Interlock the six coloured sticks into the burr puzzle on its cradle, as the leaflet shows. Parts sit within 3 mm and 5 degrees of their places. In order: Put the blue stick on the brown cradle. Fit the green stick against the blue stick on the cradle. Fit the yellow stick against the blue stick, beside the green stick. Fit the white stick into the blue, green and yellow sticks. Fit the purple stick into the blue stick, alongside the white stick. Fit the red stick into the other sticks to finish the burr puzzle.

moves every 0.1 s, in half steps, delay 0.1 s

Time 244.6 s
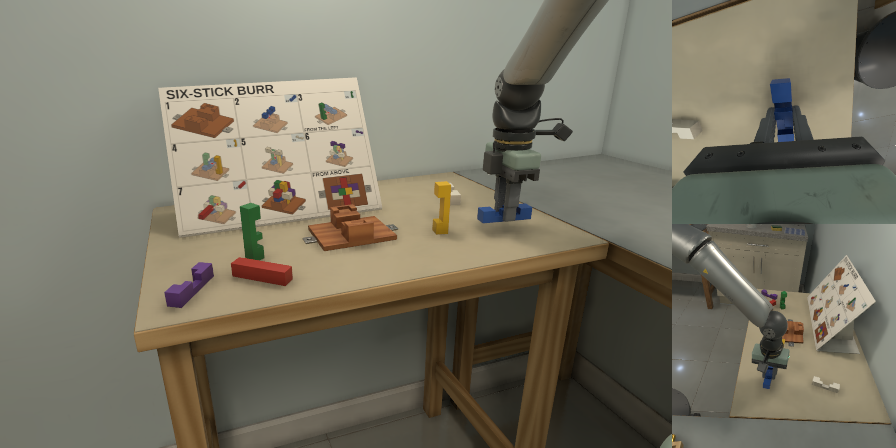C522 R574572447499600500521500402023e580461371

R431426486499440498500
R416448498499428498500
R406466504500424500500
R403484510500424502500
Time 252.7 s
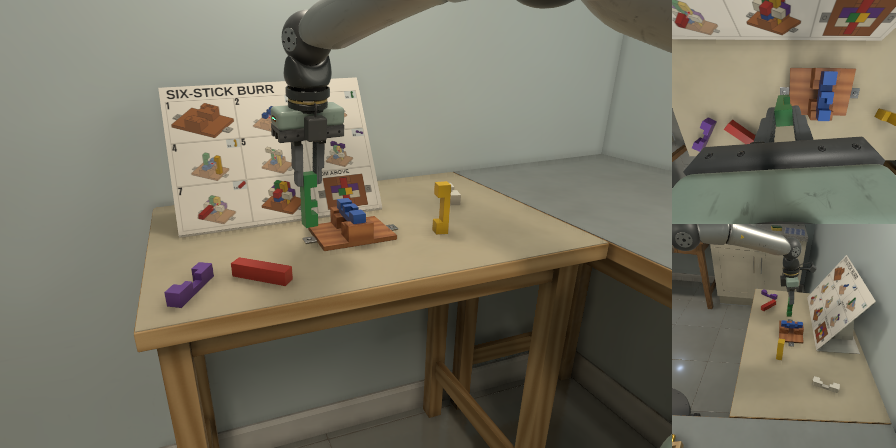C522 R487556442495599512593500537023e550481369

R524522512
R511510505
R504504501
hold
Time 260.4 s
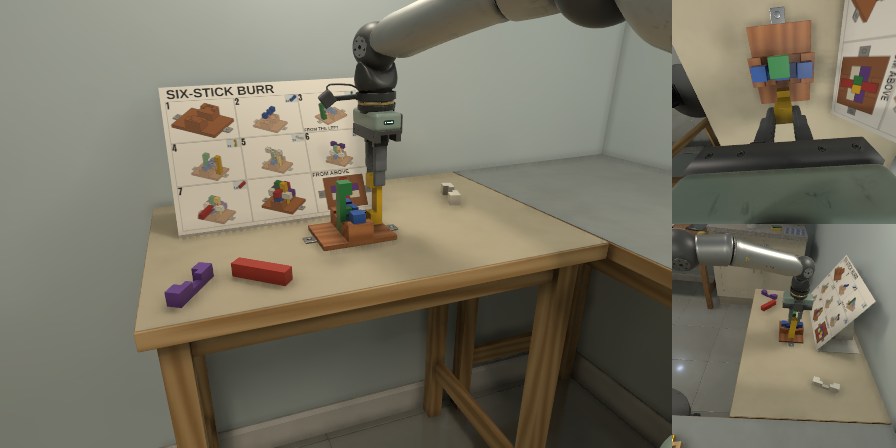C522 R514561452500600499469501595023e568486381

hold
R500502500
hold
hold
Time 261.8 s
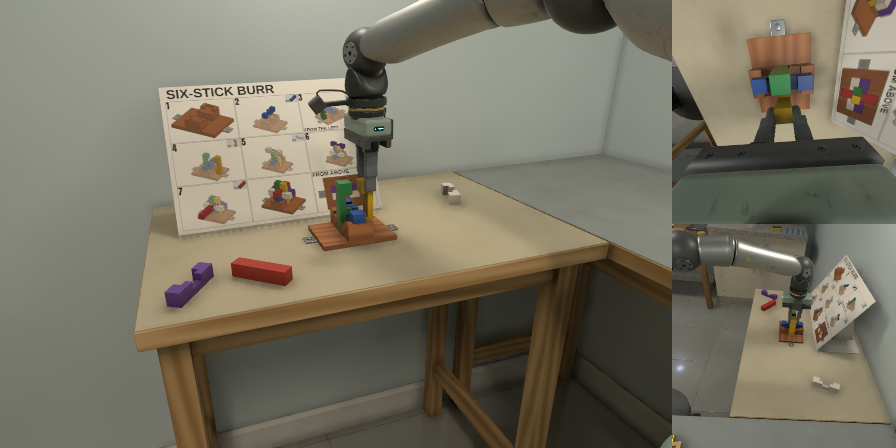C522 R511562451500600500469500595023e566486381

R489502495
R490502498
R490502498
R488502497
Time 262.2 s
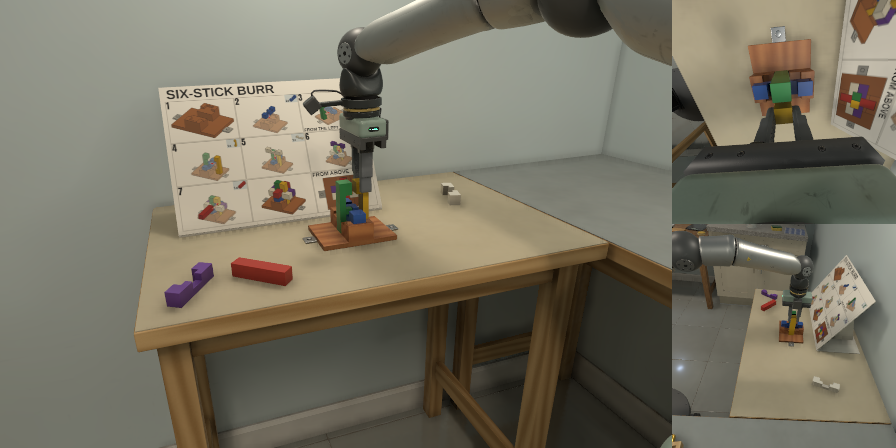C522 R508562450500600500469500595023e564488380

R491502496
hold
R498502500
hold
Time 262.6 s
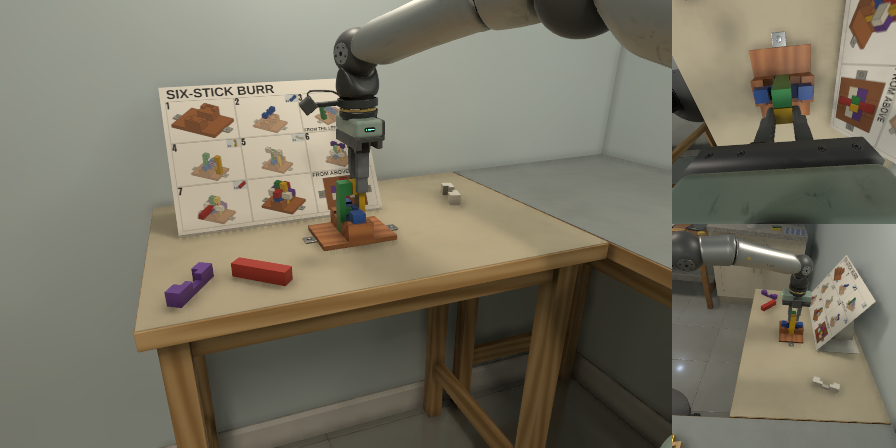C522 R507562450500600500469500595023e563488380

hold
hold
R500504500500500500521
hold
hold
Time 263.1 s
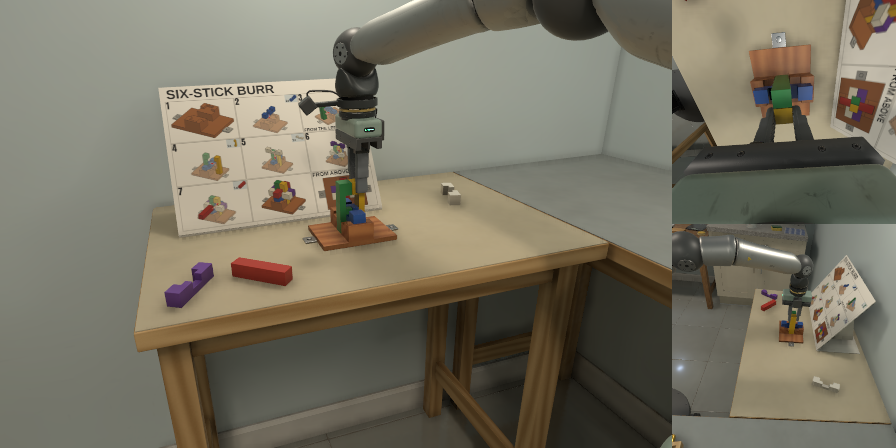C522 R507562450500600500469500595044e563488380

hold
hold
hold
hold
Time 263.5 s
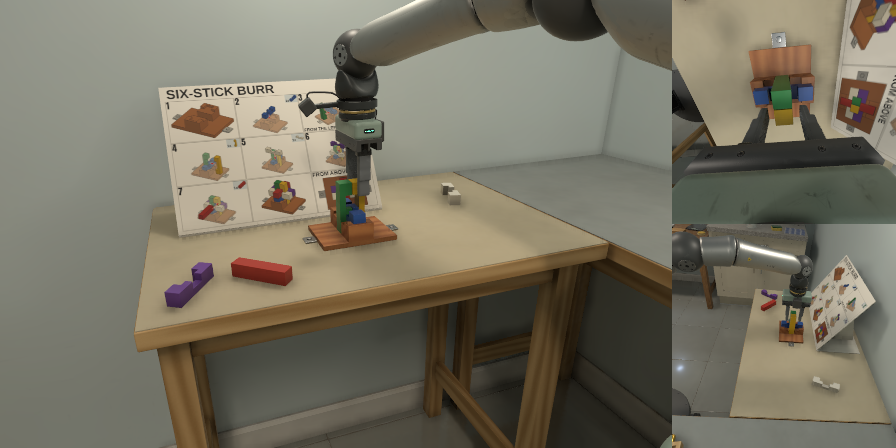C522 R507562450500600500469500595044e563488380

hold
R500484500
R502466500500498500500
R511458507500492500500
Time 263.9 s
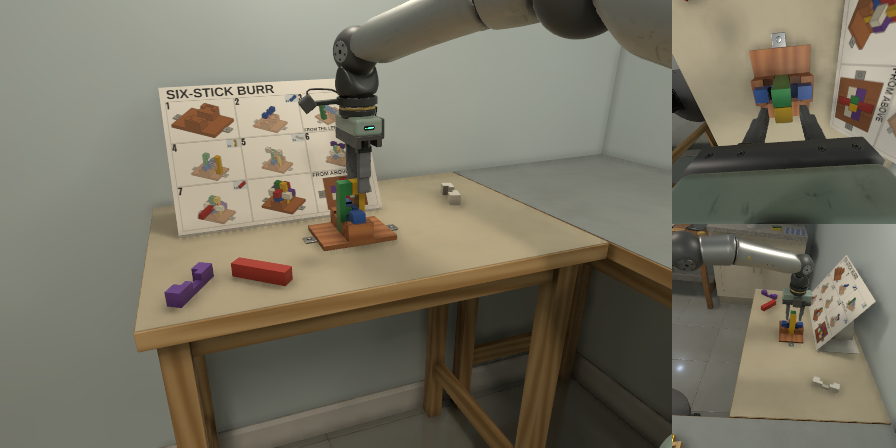C522 R507559450500600500469500595044e563487380

R523462516500484498500
R550480531501468494500
R576498545504452493500
R589512556504444493500
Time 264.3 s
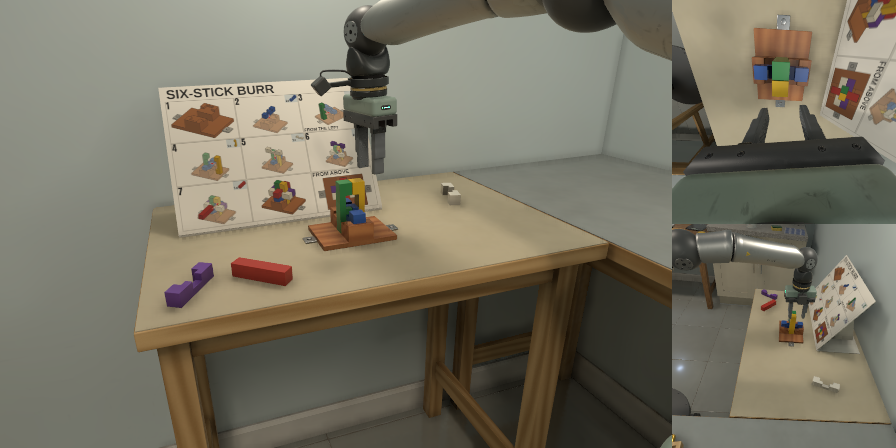C522 R515554455503600502452500588044e565486380

R593520559506440493500
R591526559506440493500
R591528559508440494500
R588534560509440496500
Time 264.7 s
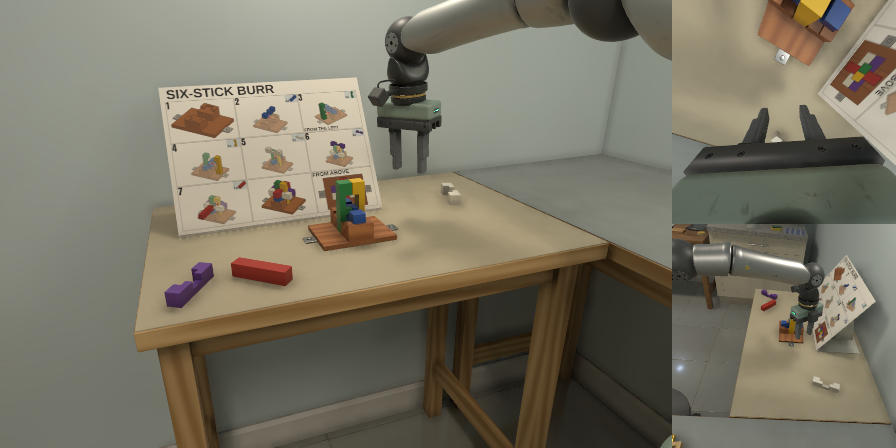C522 R538559470506599509415500553044e577489386

R586536560509440496500
R585540557509442496500
R578544554509448498500
R560540543506460499500
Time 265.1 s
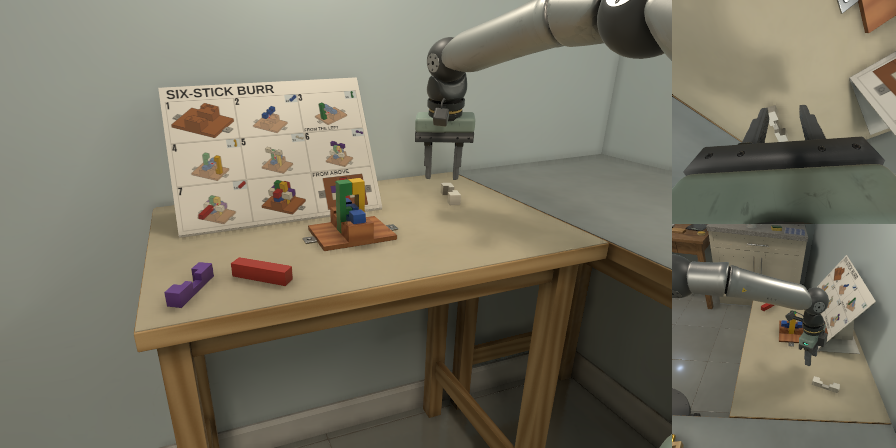C522 R556568483502599517401500512044e588496390

R538536532504474499500
R517524516502486499500
R505512505
hold
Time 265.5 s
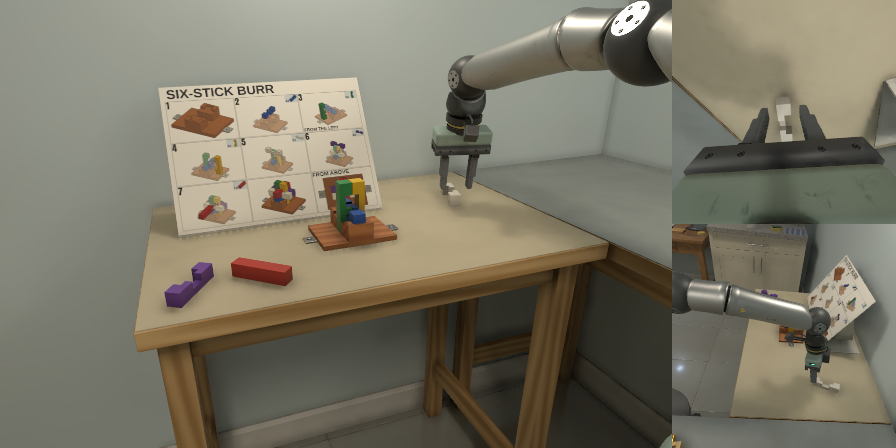C522 R561574487500598519400500500044e590501391

hold
hold
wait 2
R502512500
R502524500
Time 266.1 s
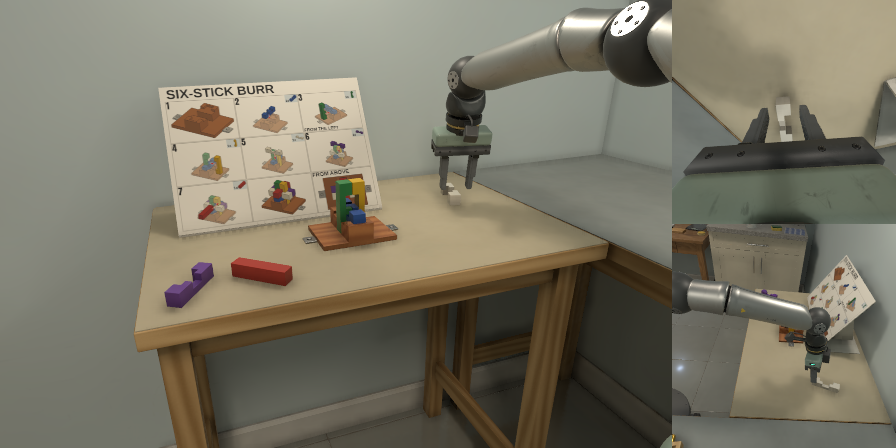C522 R561574487500598519400500500044e590502392

R501534504
R501536506
R499528504
R500512502
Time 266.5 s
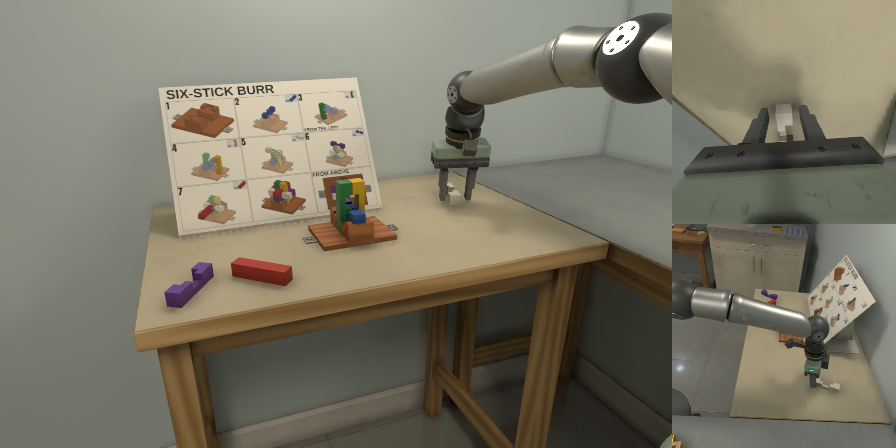C522 R561582488500598519400500500044e589507392

R500502502
hold
R500502500500502502500
R502500500500502502469
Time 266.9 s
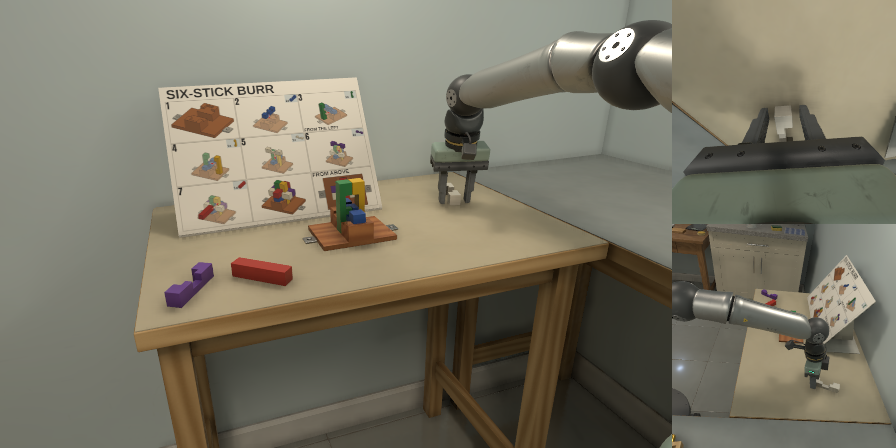C522 R561582488500598519400500500044e589508392

R502500500500500500500
hold
hold
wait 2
R499486494
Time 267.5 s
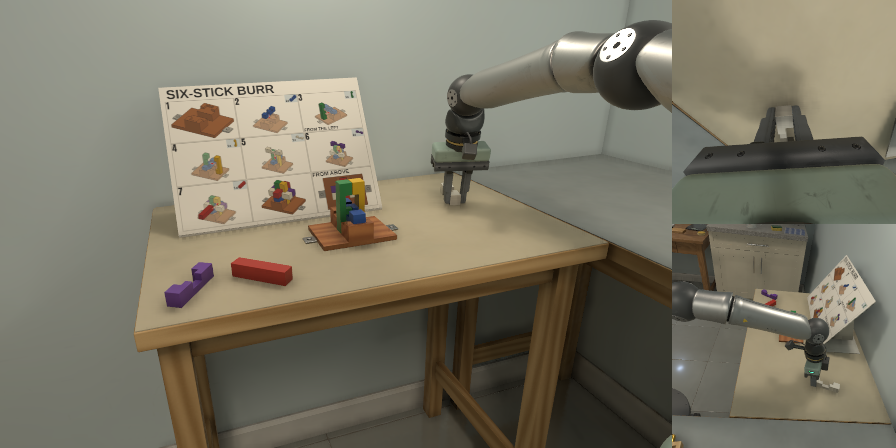C522 R561582488500598519400500500023e589508392

R497472487500502500500
R480458473500514500500
R456454461500528500500e497432485
R438450450500538500500
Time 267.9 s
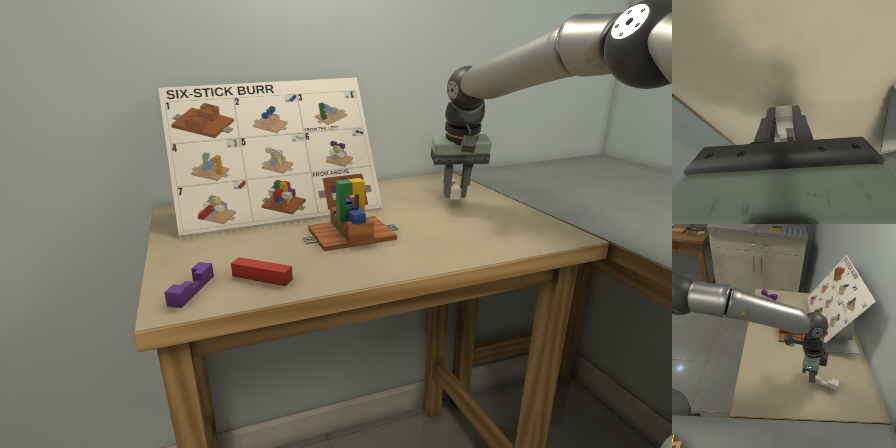C522 R560577485501598519400500505023e591500391

R427452445500544500500
R419456444498546500500
R417458445498548500500
R417462445500550500500
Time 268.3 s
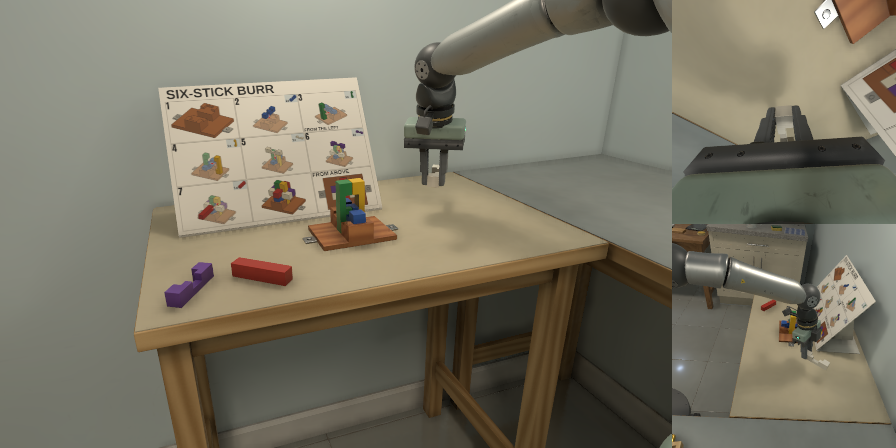C522 R542565472508598517408500540023e580485385

R413464444500550500500
R414466447500548500500
R412468446500548500500
R413470444500548500500
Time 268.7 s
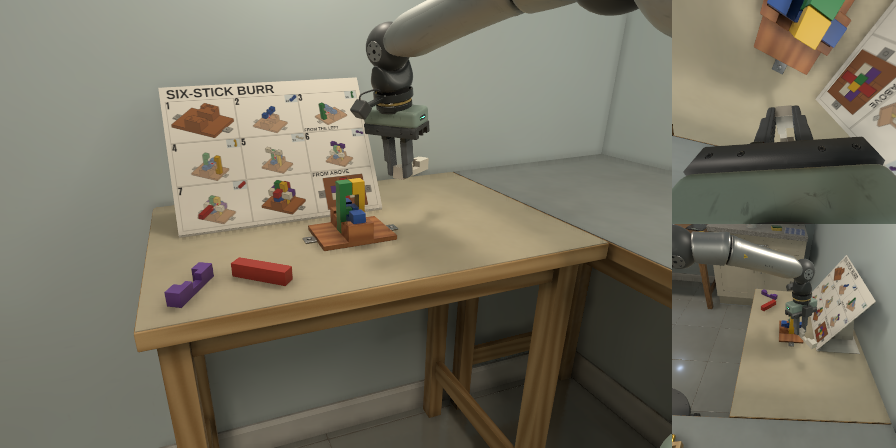C522 R526558461513598514426500568023e570482381

R411476444500548500500
R410482448500546500500
R415488451500542500500
R433502463498528500500
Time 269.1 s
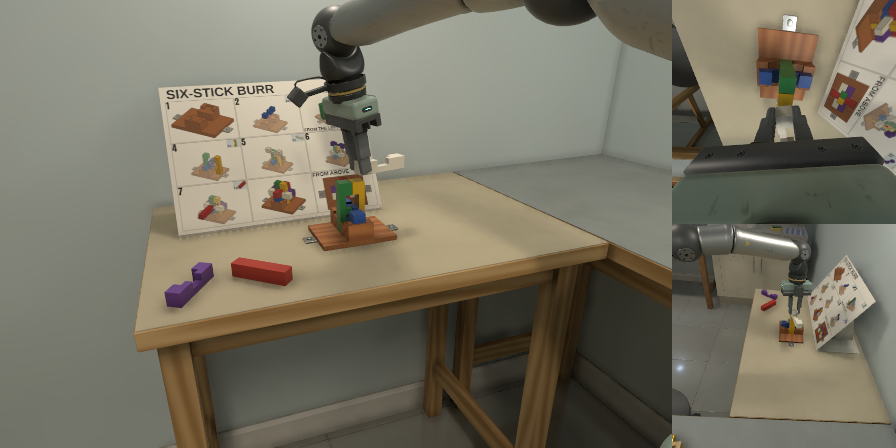C522 R504552447517598508459500591023e551488374

R454514477500514500500
R476516490500506500500
R490506498
hold
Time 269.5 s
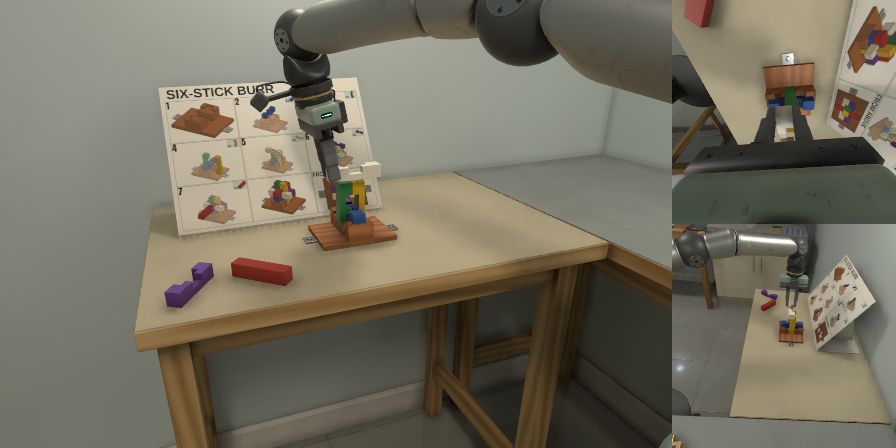C522 R495554442518598506469500595023e545495372

R500500500
hold
hold
hold
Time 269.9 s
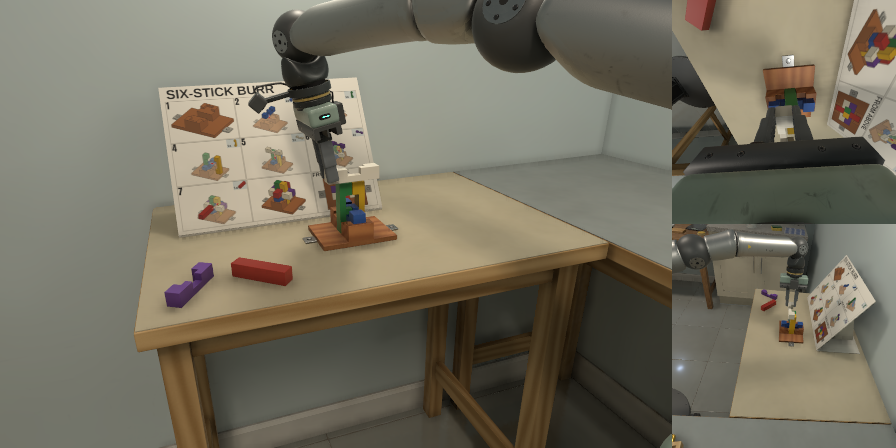C522 R495554442518598506469500595023e545495372

R500502500
R500504500500500498500
R500506500501500496500
R500508500
R500512500
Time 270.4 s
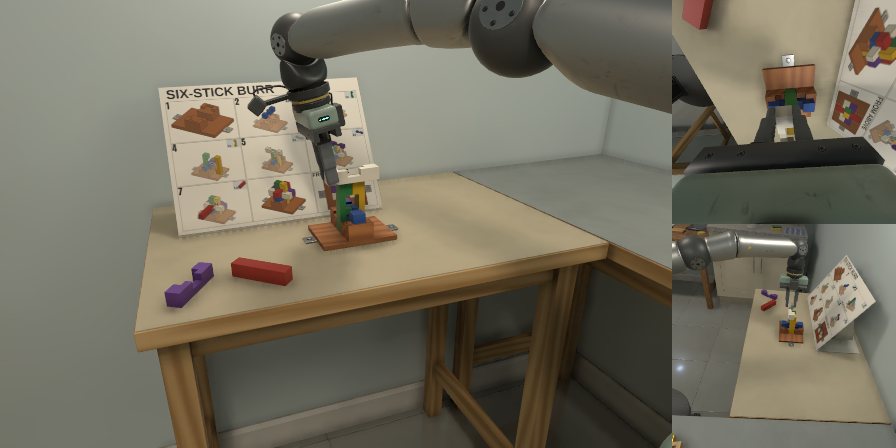C522 R495555442520598506469500595023e545496372

R500512500
R500512500
R500510500
R500510500
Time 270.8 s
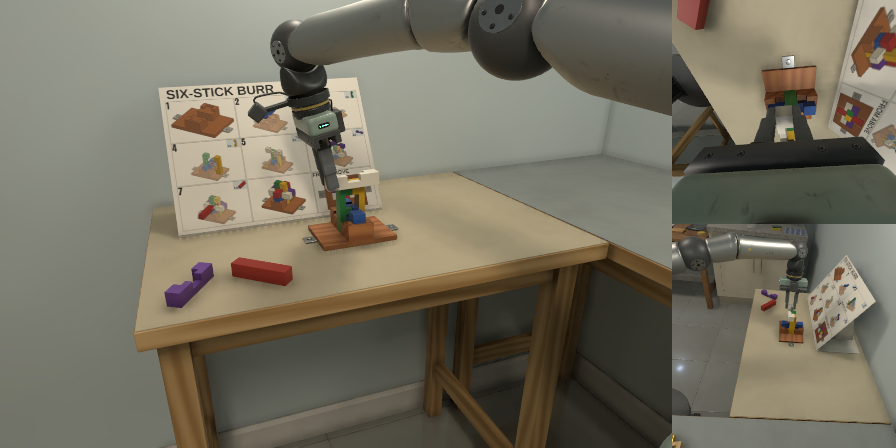C522 R495558442520598506469500595023e545497372

R500510500
R500510500
R500512500
R500512500
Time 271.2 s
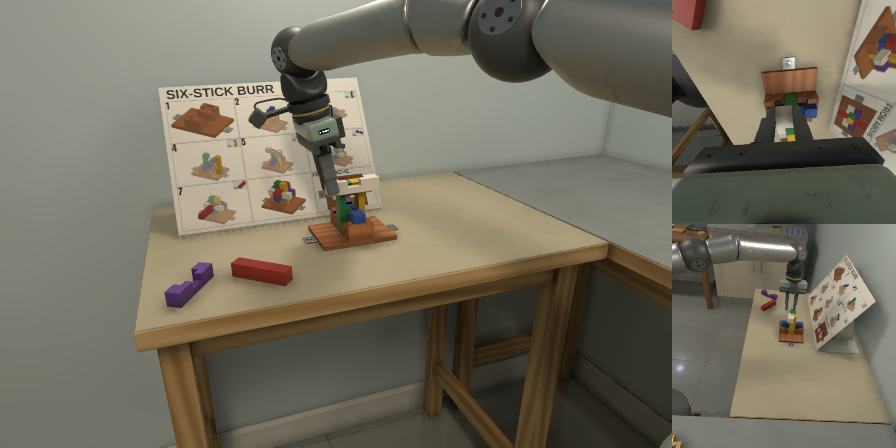C522 R495561442520598506469500595023e545498372

R500510500
R500510500
R500510500
R500510500
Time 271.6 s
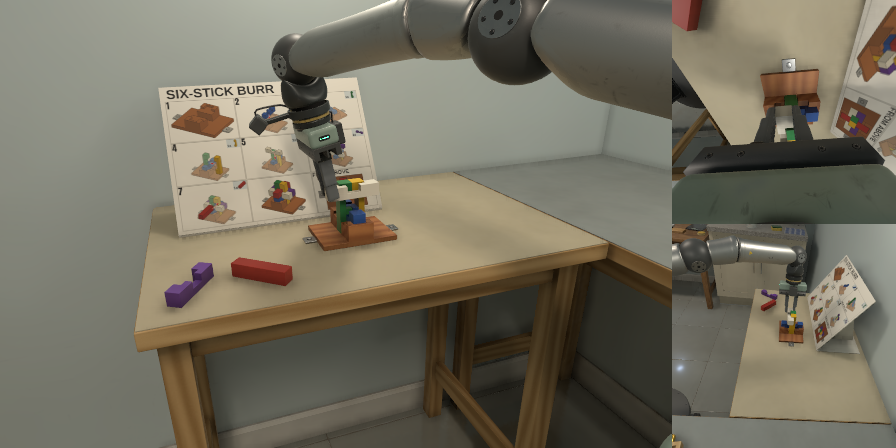C522 R495563442520598506469500595023e545498373

R500510500
R500510500
R500510500
R500510500
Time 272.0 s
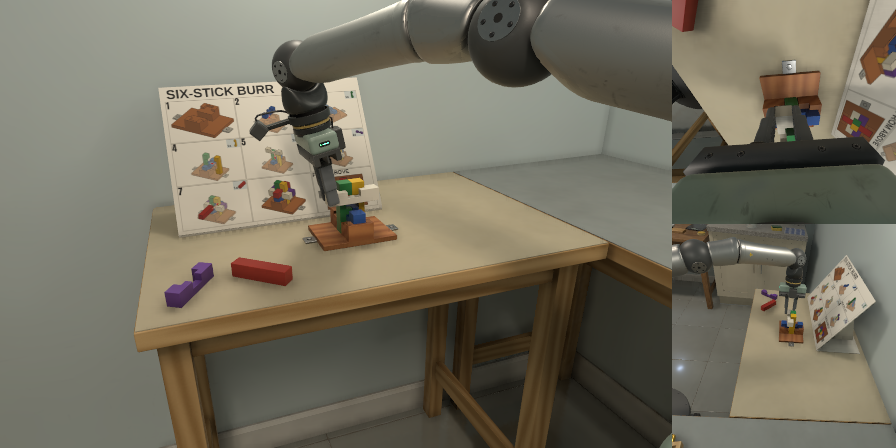C522 R495565442520598506469500595023e545499373

R500512500
R500512502
R500512502
R500510500
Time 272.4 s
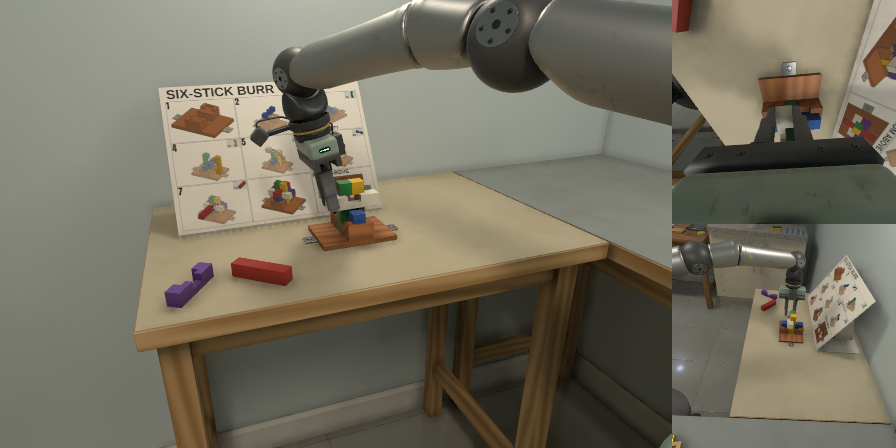C522 R495568442520598506469500595023e545500373

R500510500
R500510500
R500510500
R500508500
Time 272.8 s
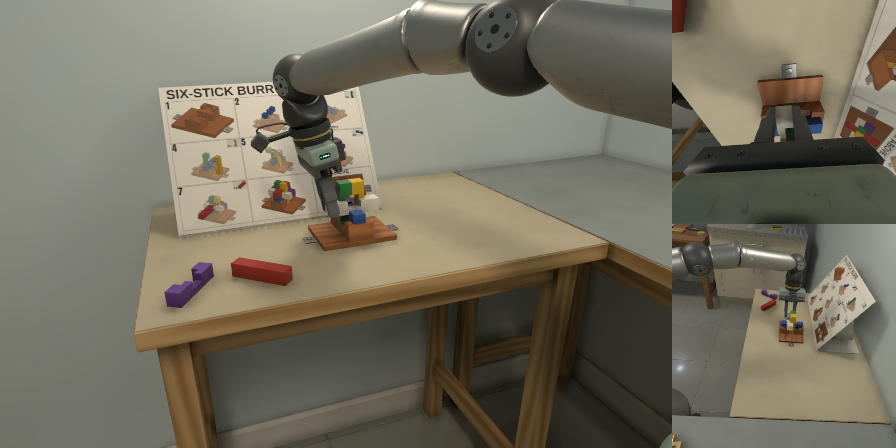C522 R495570442520598506469500595023e545501373

R500506500
R500504500
hold
hold
R500502500500500500521
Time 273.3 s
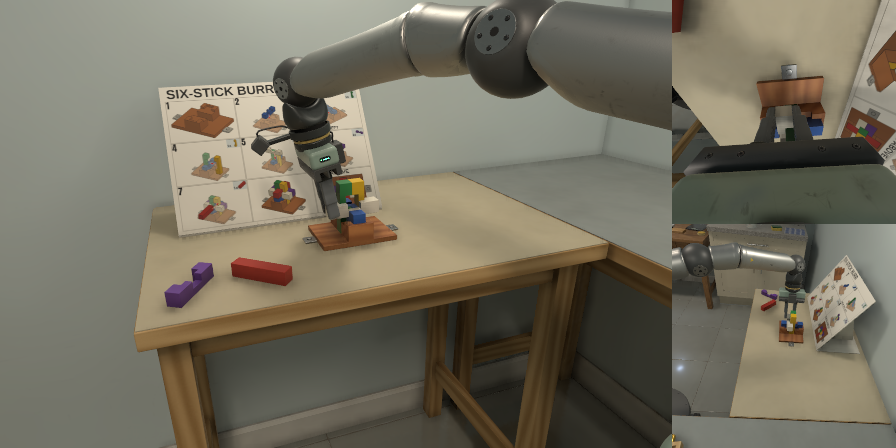C522 R495571442520598506469500595023e545502373

hold
hold
hold
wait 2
R499488498
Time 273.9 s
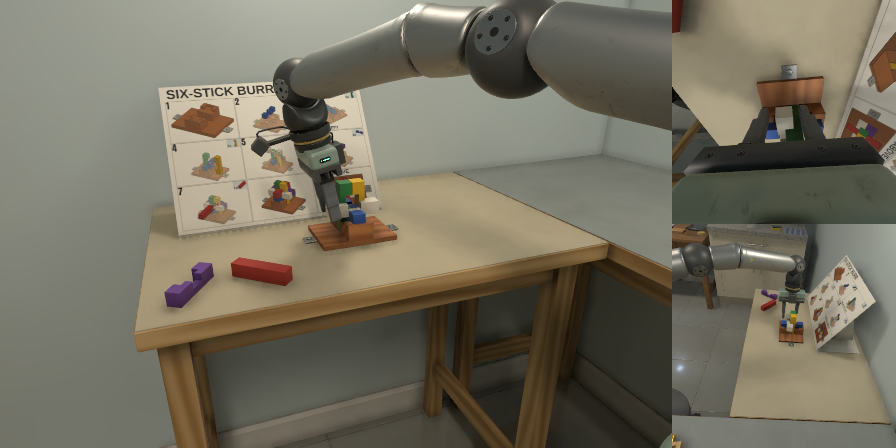C522 R495571442520598506469500595044e545502373

R499476496
R496460493
R496452493
R496456493
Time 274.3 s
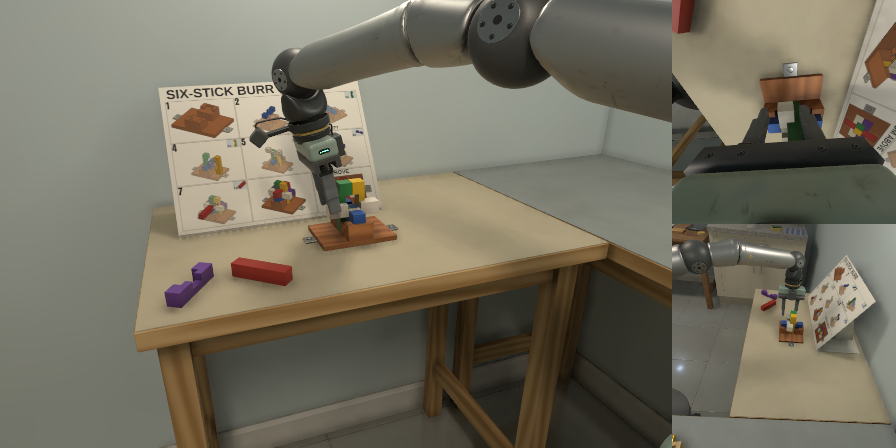C522 R494565441520598506469500595044e545497372

R497470495
R499486498
hold
R500500500
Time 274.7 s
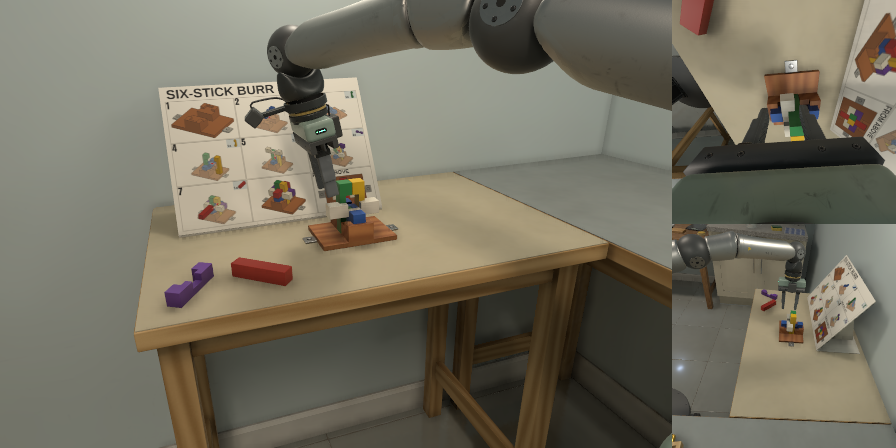C522 R494559440520598506469500595044e545495372

hold
hold
B500500501
B500500510
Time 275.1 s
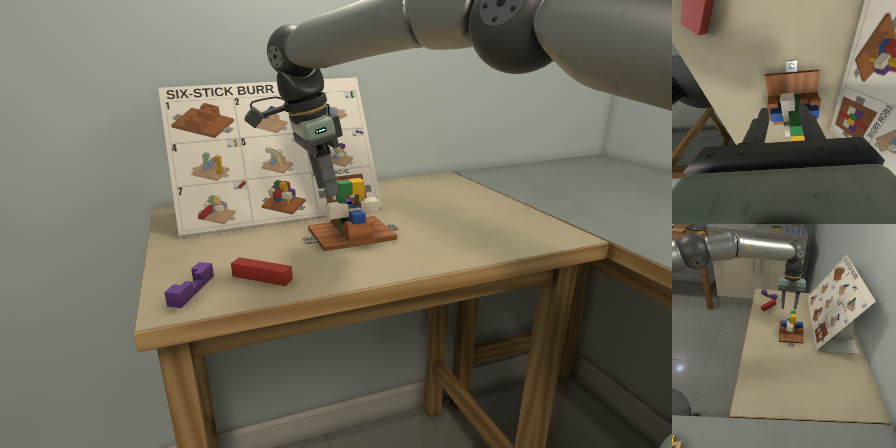C522 R493559440520598506469500595044e545495372

B500500525
B500500542
B500500555
B500500563
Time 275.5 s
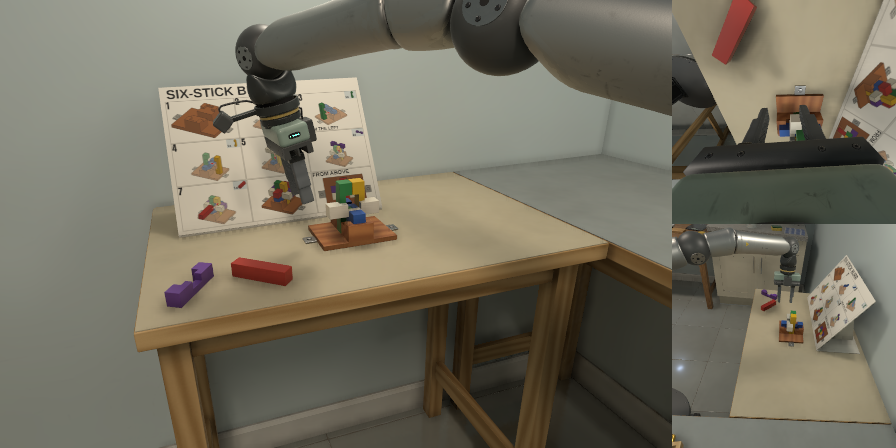C522 R480559429519598508460500592044e539495367

B500500564
B500500561
B500500551
B500500538
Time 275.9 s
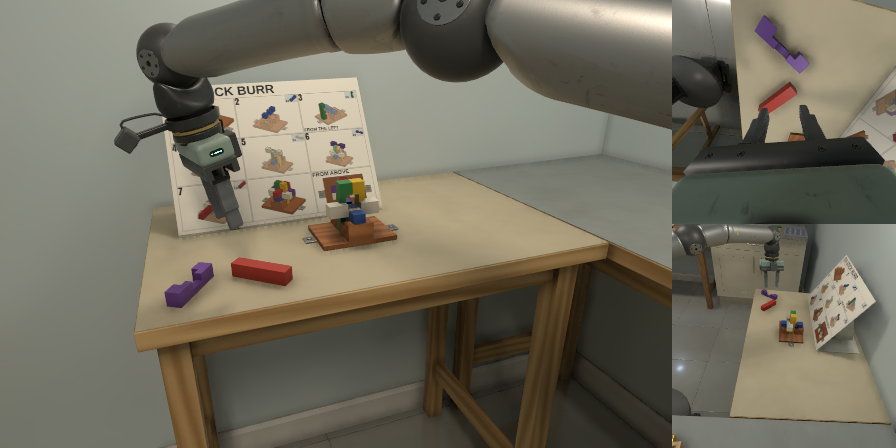C522 R454559401517598512442500581044e523495350

B500500520
hold
hold
hold
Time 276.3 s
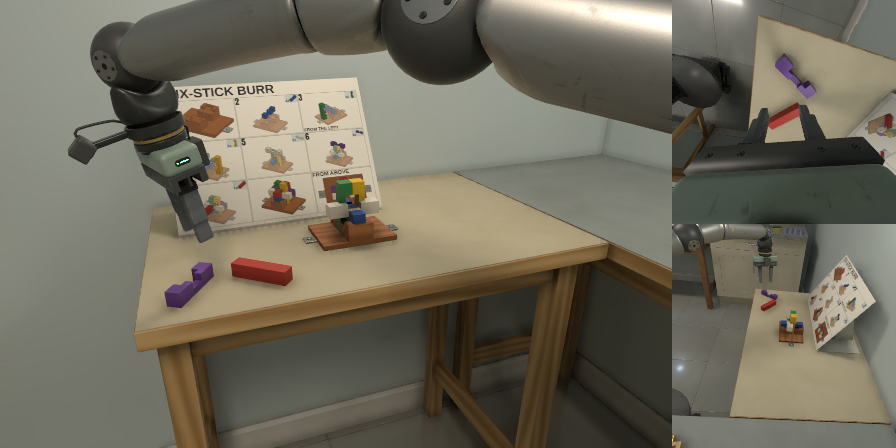C522 R450559395517598513439500579044e520495347

hold
hold
R501490496500506502500
R501484494497514503540
R499490496496534507540
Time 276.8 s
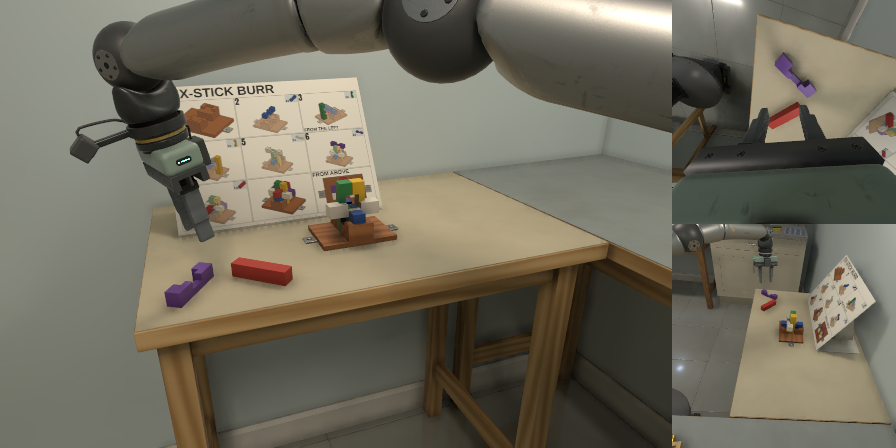C522 R450559395516598512441500580044e521494347

R492508498495552511540
R489522504495564513540
R487534509496568516540
R485548513498568516540
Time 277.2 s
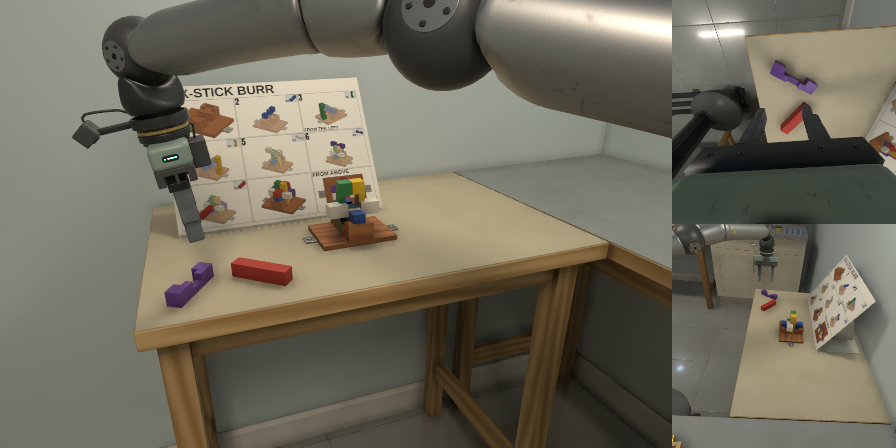C522 R449559395512599504472500596067e521498349

R482552514500564516526
R482552514499546512500
R487542513501528506500
R490528506501512502500
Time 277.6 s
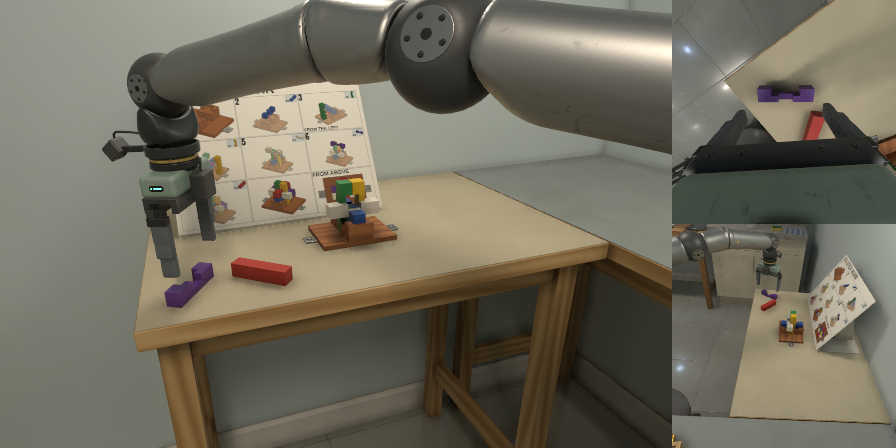C522 R445570398501600500518500598110e522503352

R494512501
R498502501
R500502500500500500500
hold
